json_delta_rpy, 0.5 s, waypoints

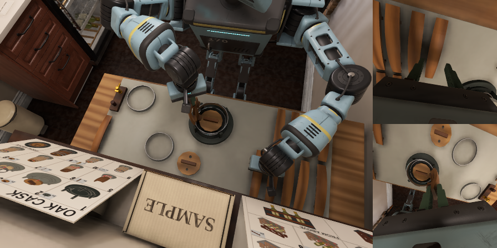R 496 -70 295, 0 -1 -100, 49 -87 1, 12. L 629 232 99, -1 0 -100, -1 -100 0, 51. Base. Camera 790 72 929, -31 -19 -93, -27 96 -11

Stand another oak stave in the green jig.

{"right": {"position": {"x": -9.5, "y": 11.8, "z": -31.5}, "rotation": {"roll": 0.3, "pitch": 0.3, "yaw": 2.6}, "grip": 0.00}, "left": {"position": {"x": 0.6, "y": 2.7, "z": -39.5}, "rotation": {"roll": 0.2, "pitch": -0.7, "yaw": 0.0}}, "base": {"forward": 0.1, "left": -0.1, "turn_left": 0.0}}
